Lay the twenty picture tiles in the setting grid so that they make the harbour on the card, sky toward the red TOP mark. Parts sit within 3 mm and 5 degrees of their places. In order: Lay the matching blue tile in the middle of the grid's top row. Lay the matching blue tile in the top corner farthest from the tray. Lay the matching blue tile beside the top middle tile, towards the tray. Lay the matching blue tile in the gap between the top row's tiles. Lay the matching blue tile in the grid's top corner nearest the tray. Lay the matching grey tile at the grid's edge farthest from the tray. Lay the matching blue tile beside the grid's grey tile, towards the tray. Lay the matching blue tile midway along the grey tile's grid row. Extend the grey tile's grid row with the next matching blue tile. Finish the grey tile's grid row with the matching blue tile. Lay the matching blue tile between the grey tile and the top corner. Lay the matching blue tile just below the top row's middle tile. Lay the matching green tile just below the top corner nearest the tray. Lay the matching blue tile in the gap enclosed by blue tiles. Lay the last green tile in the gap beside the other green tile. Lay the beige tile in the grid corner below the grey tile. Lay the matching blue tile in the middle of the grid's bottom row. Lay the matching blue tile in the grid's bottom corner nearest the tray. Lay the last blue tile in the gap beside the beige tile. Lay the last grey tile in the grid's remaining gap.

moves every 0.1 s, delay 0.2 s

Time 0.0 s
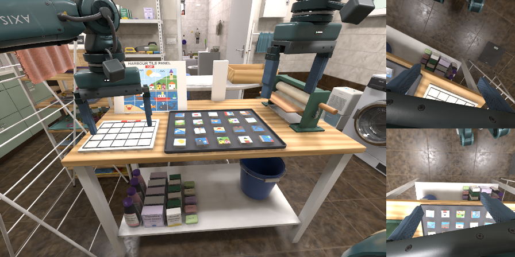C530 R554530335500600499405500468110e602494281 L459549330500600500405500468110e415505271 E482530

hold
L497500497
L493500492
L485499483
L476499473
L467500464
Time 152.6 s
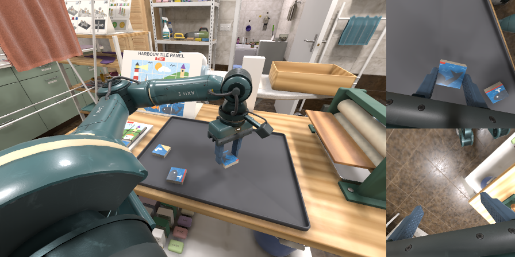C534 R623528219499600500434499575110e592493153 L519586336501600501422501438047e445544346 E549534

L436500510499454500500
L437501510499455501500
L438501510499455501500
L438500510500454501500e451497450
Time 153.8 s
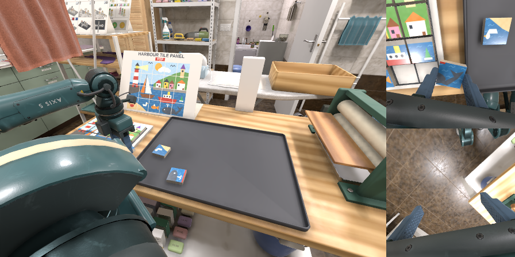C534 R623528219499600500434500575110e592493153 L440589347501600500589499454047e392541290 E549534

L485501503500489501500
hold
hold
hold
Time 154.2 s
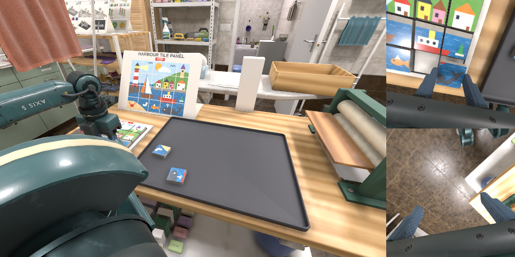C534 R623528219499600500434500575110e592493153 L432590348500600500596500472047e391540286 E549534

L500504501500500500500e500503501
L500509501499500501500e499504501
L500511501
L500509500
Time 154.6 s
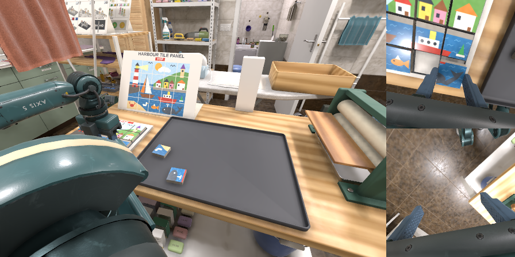C534 R623528219499600500434500575110e592493153 L432592349499600499596501471047e391541286 E549534

L500507500
L500504500500499500510
L500502500500499500507
hold
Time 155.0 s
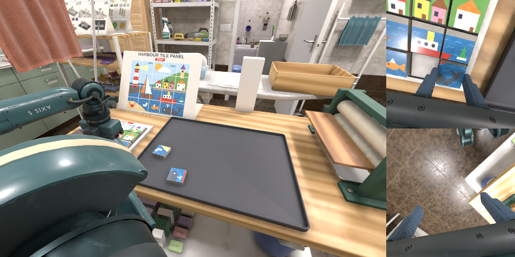C534 R623529219499600500434500575110e592493153 L432595349499600499596501472047e391541287 E549534

hold
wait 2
L500493500
L501487500500500500508
L505484501500495500500
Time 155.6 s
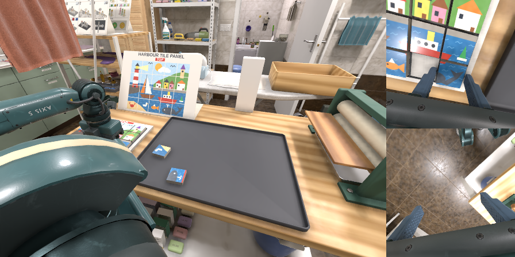C534 R623529219499600500434500575110e592493153 L432595349499600499596501472054e391541287 E549534

L511485502500488500500
L523487504500476500500e504501518
L534491506500465500500e508498528
L542497507500456500500e511487532
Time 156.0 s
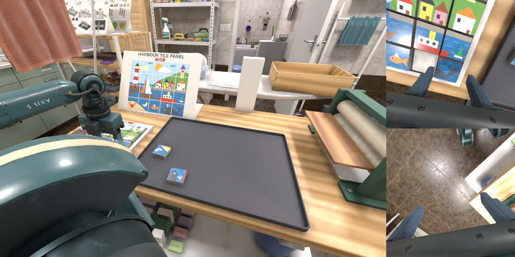C534 R623529219499600500434500575110e592493153 L435589349499600499599501485062e392540291 E549534

L547502508500451500500e514487536
L549507508500449499500e518498540
L548510508500449499500e520505540
L542511507500454500500
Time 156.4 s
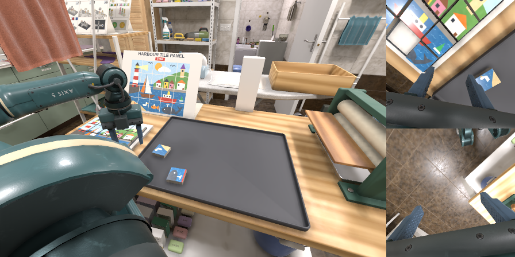C534 R623528219499600500434500575110e592493153 L454587353499600500588501547062e398536306 E549534

L534510506500462500500
L523506504500475499500
L514502502500485499500
L506500501500493500500
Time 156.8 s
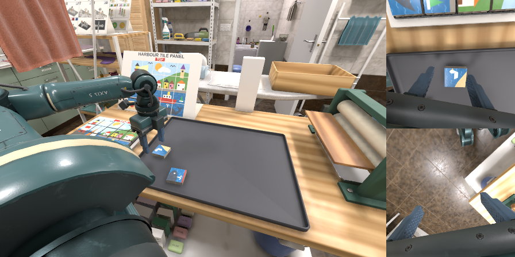C534 R623529219499600500434500575110e592493153 L470592355500600500545500589062e406539319 E549534

hold
hold
hold
hold
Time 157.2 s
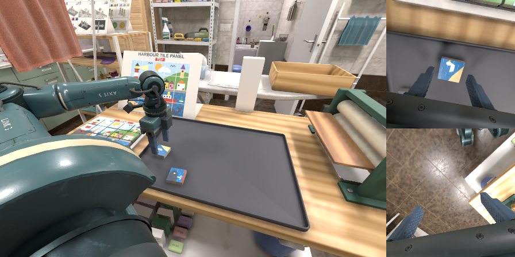C534 R623529219499600500434500575110e592493153 L473592356500600500536500593062e407539320 E549534

L500505500501500500500
L500510500501500500492
L500512500
L500509500
L500505500
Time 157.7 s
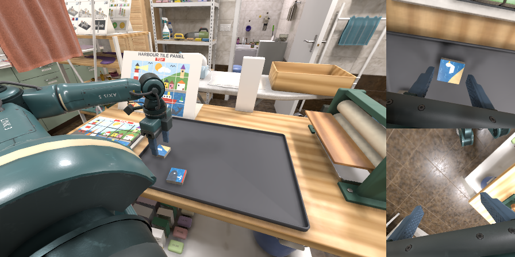C534 R623529219499600500434500575110e592493153 L473595356500600501536500593055e407539320 E549534

hold
hold
L500500500500500500481
hold
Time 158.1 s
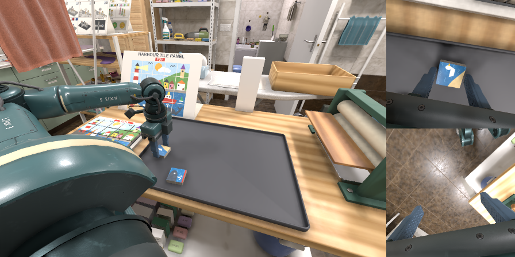C534 R623529219499600500434500575110e592493153 L473597356500600501536499593054e407539320 E549534

hold
hold
hold
hold
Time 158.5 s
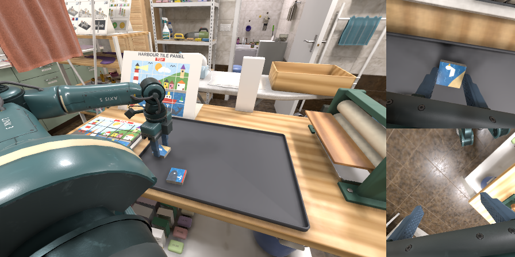C534 R623529219499600500434500575110e592493153 L473597356500600501536499593047e407539320 E549534

L498490500500501500500
L494481500500506500500
L483478501500520500500
L470480502500534500500e486497479
L460486502500544500500e482499472
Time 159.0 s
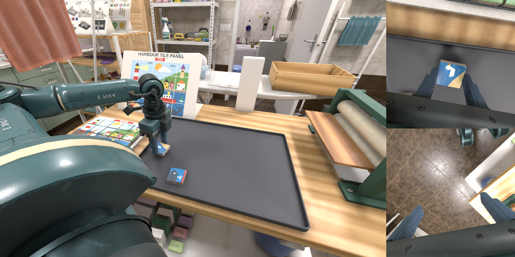C534 R623529219499600500434500575110e592493153 L471592356500600501543499590047e405538317 E549534

L456492502501550500500
L455497503501553500500
L455499503501552501500
L455500503501552501500e489500473
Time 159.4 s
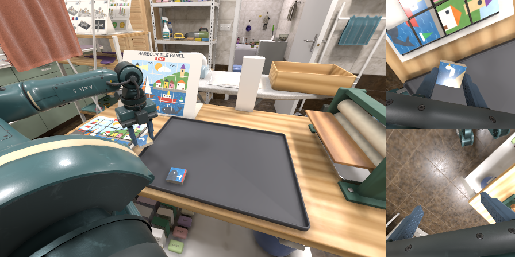C534 R623528219499600500434500575110e592493153 L454586357501600501590499544047e397536304 E549534

L454500503500553501500e490504475
L454500503500552501500e492506478
L455500503501552500500
L455501502501552500500
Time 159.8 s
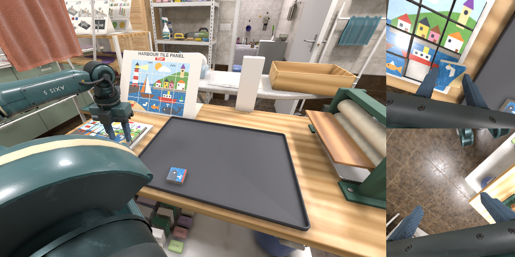C534 R623528219499600500434500575110e592493153 L434586358500600500595500469047e393537294 E549534

L455501503501553501500
L454503503501553501500e497505488
L454505503500553501500e498505492
L458505502500548501500e499503495
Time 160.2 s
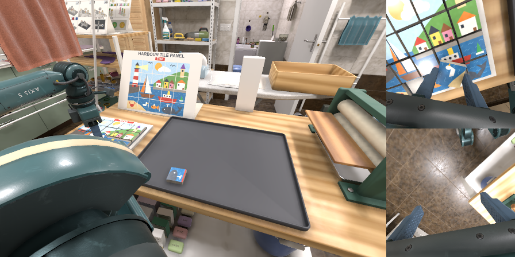C534 R623528219499600500434500575110e592493153 L415587359500600501547500412047e391538287 E549534

L465505502501541501500e499503496
L474504502501530500500e499504497
L484502501500519500500
L492501500500510501500
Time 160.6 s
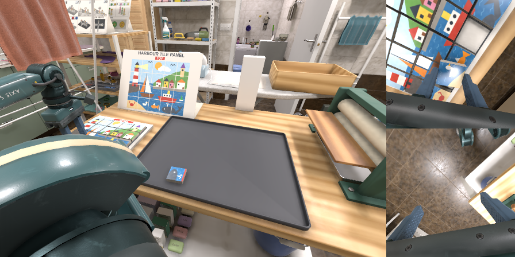C534 R623528219499600500434500575110e592492153 L398589360500600500485500401047e391540285 E549534

L497500500500504501500
hold
hold
L501503500500501501500
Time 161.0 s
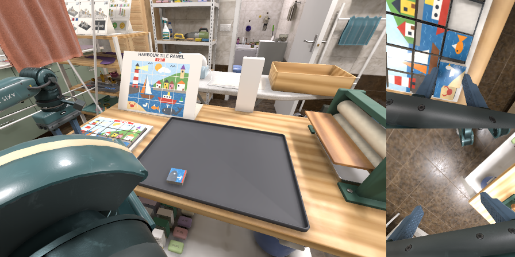C534 R623529219499600500434500575110e592493153 L394590360500600500472500404047e391540285 E549534

L500507500
L500509500500501501500
L500508500
L500505500
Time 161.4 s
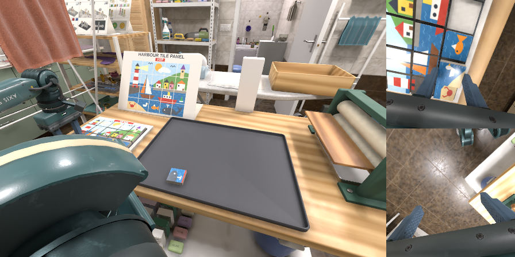C534 R623529219499600500434500575110e592493153 L394592360499600500470500404047e391540285 E549534

L500503500
L500502500
hold
hold
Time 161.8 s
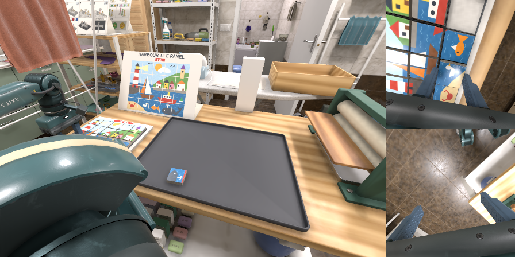C534 R623529219499600500434500575110e592493153 L395594360499600500470499405047e391541285 E549534

hold
L500500500500500500510
L500500500500500500507
hold
hold
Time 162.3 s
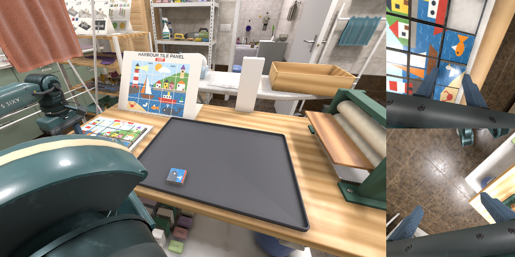C534 R623529219499600500434500575110e592493153 L395595360499600500470500405054e391541285 E549534

hold
hold
L500493500
L501487500500500500508
L506485498
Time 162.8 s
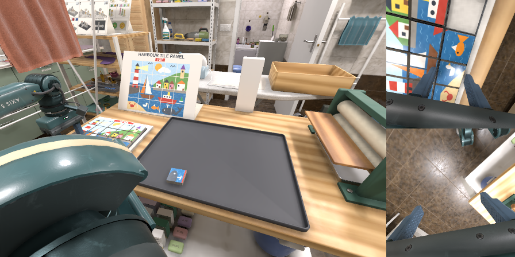C534 R623529219499600500434500575110e592493153 L395594360499600500470500405054e391540285 E549534

L515487494e500498498
L529490490500499500500e499502494
L543493485500498500500
L555496481
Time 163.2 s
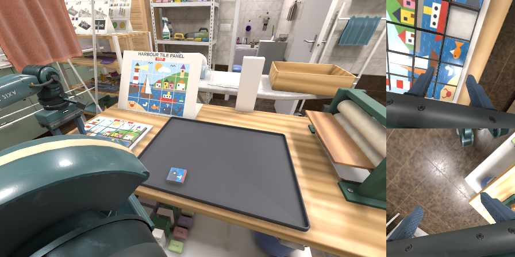C534 R623528219499600500434500575110e592493153 L401587357499600500471500404062e391539284 E549534

L562499478499498499500e500501501
L565500478499498499500e501502508
L565500478e503501516
L566500478499498499500e505500524
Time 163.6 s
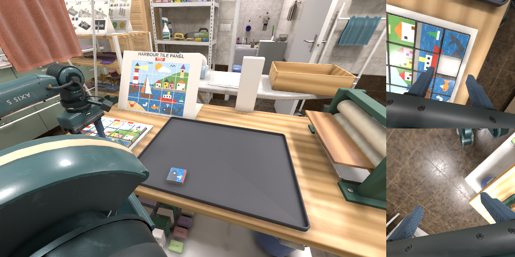C534 R623528219499600500434500575110e592493153 L423586350499600500473500404062e390539283 E549534

L565500478e508498531
L565503479499498499500e512500540
L565505481e518502549
L566508481500498499500e526503556
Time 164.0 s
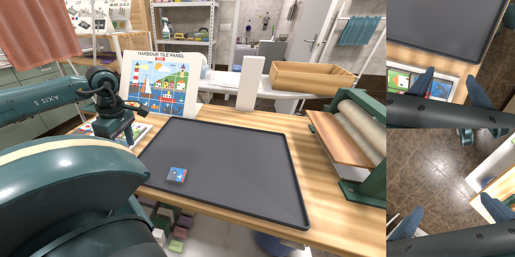C534 R623528219499600500434500575110e592493154 L454586340499600500476500403062e394538297 E549534

L565511480e533506559
L555511481500499499500
L542509483
L527505488500499499500
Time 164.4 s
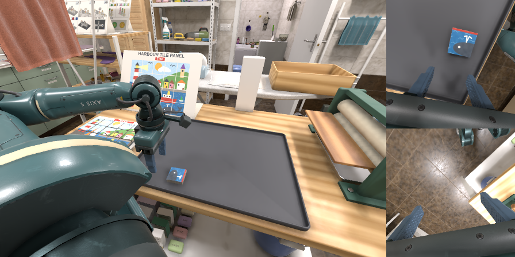C534 R623528219499600500434500575110e592493153 L478590333499600500478500403062e403540315 E549534

L515502493
L506501497
hold
L500500500
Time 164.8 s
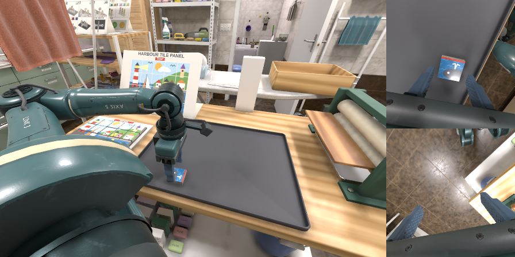C534 R623528219499600500434500575110e592493153 L488592329500600501479501402062e414542328 E549534

hold
L500500500
L501505501
L501510501501500501492
L501512500
L500509500
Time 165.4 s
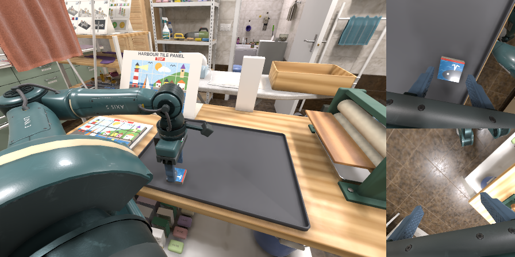C534 R623528219499600500434500575110e592493153 L489593329500600501479501402062e414542328 E549534

L500505500
L500502500
hold
L500500500500500500481
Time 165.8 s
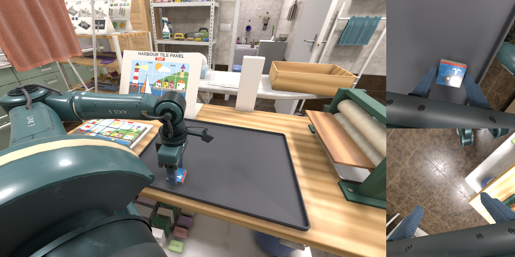C534 R623528219499600500434500575110e592493153 L489597329499600501479501402054e414542328 E549534

hold
hold
hold
hold
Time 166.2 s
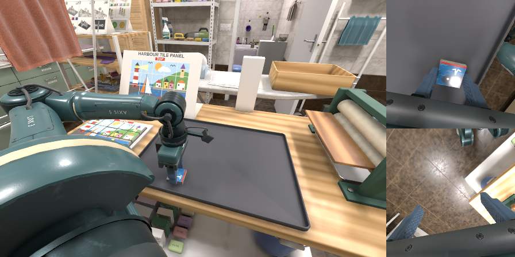C534 R623528219499600500434500575110e592493153 L489597329499600501479501402047e414542328 E549534

hold
L498491501500498500500
L493481504500496500500
L479478511500487500500
L464480518500477500500
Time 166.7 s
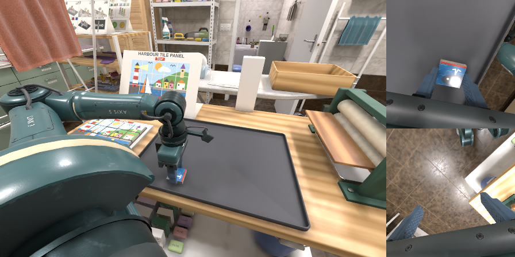C534 R623528219499600500434500575110e592493153 L488594329499600501481501402047e413541327 E549534

L452485519500470500500
L445491517500466499500e467496447
L441496517500464499500e470498444
L442500516500464500500e479498451
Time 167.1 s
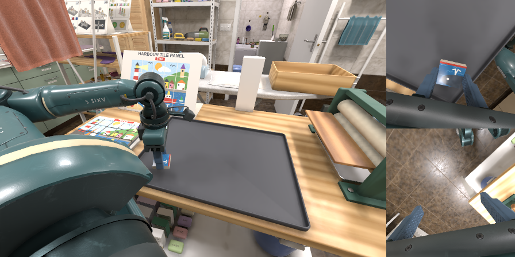C534 R623528219499600500434500575110e592493153 L471587336499600501516501401047e399539309 E549534

L443502518500464500500
L443503519500464500500
L442504520499464500500
L445505520499466500500e496500481
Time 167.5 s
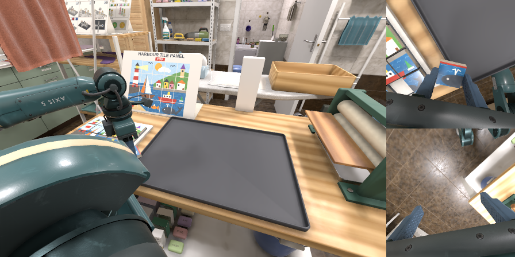C534 R623528219499600500434500575110e592493153 L447587343500600501564500423047e392537289 E549534

L452506517500471501500
L463505513500477501500
L476503509500485501500
L487501505500492500500
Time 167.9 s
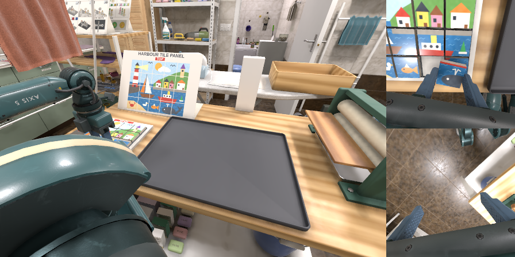C534 R623528219499600500434500575110e592493153 L425589350500600500592500461047e391536283 E549534

L495500502
hold
hold
L501504501500500502500
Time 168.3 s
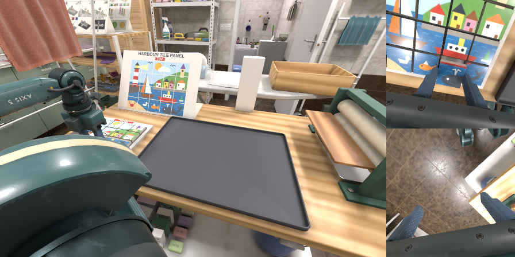C534 R623528219499600500434500575110e592493153 L419589352500600500596499471047e391536283 E549534

L500508501
L500509500501500502500
L500508500
L501506500500500500500
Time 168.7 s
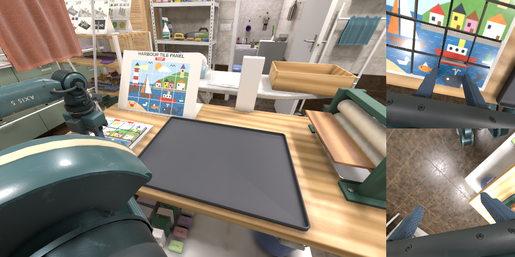C534 R623528219499600500434500575110e592493153 L419591353498600500596502471047e391536283 E549534

L501504500
hold
hold
L500500500500500500510
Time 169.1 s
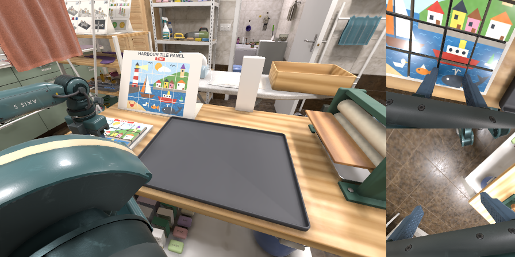C534 R623528219499600500434500575110e592493153 L420594353498600500596502471047e391536284 E549534

L500500500500500500507
hold
hold
hold
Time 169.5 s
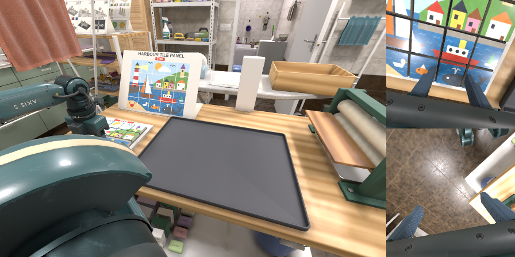C534 R623528219499600500434500575110e592493153 L420594353498600500596502471054e391536284 E549534

hold
L500493500
L500485501500500500540e500502501
L499481504500500500540
L500481509500500500540
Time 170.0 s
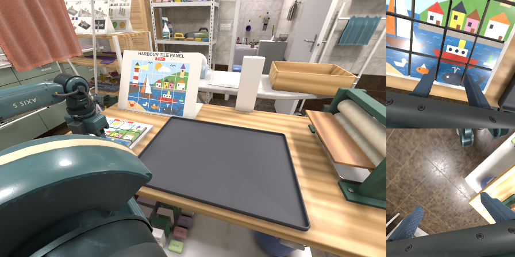C534 R623528219499600500434500575110e592493153 L419591353498600500596502471055e391536284 E549534

L500476519500500500540
L499469528500500500537
L499464534e511488534
L499462539e515480536
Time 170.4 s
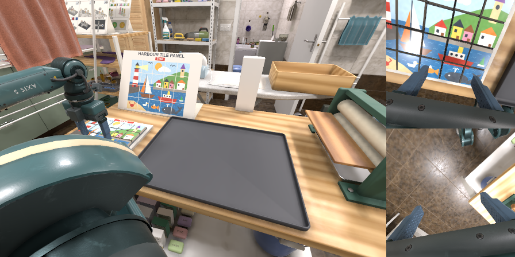C534 R623528219499600500434500575110e592493153 L419580360498600500596502471091e393534291 E549534

L499463541500500499500e519474536
L499465542e523472536
L499468541e526475535
L499469540e528482536
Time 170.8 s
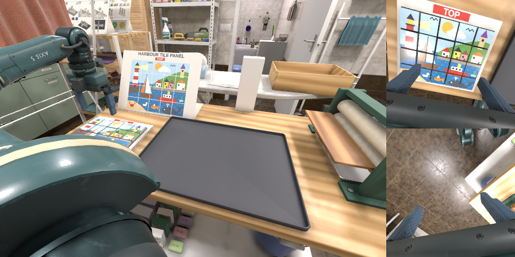C534 R623528219499600500434500575110e592493153 L419564377500600500596500471110e400525306 E549534

L499474534e527486531
L498481527501500500500e525484523
L499487518e519485514
L500491511501500500500e513489508
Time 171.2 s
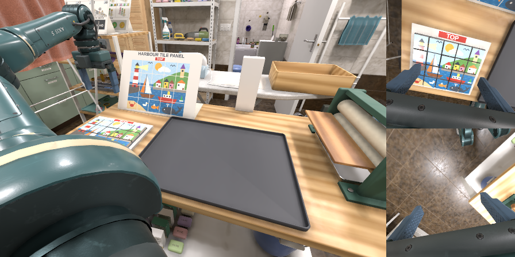C534 R623528219499600500434500575110e592493153 L419553391500600499596500471110e412518320 E549534

L499496506
L499499502
hold
hold
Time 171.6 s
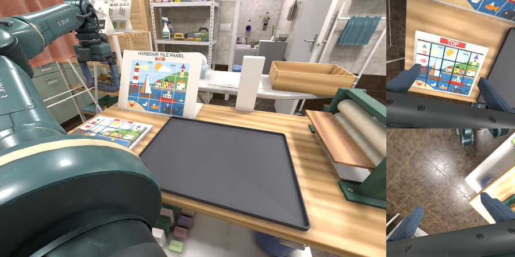C534 R623528219499600500434500575110e592493153 L419550394500600500596500471110e416515322 E549534

hold
hold
hold
hold
